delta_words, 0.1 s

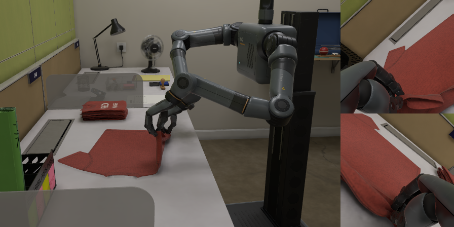R -16 597 1672, -7 100 0, -100 -7 5, 0, tips 18 45 121, 25 60 124, 6 60 124, -13 56 121. L -49 483 1366, 0 100 0, 100 0 -5, 0, tips 18 -47 120, 25 -60 125, 6 -56 124, -13 -51 121. Base. Camera 1364, 0 29 96, 100 0 0

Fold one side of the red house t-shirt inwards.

R left 1 up 2t504526486i498480492m500490496r500499500 L right 0t504476487i498523490m500510495r500500500 B500500500
